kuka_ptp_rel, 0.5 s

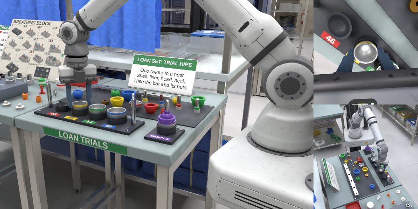R joints -15 42 86 0 53 45, 652 153 45, 0 0 -100, -51 -86 0, 48. Torso joints 421. Camera -105 752 359, 57 -76 -32, -80 -60 2

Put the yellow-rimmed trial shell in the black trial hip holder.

PTP_REL {A1 -0.01, A2 0.06, A3 -0.01, A4 0.02, A5 -0.03, A6 -0.01}
GRIP(63.0)
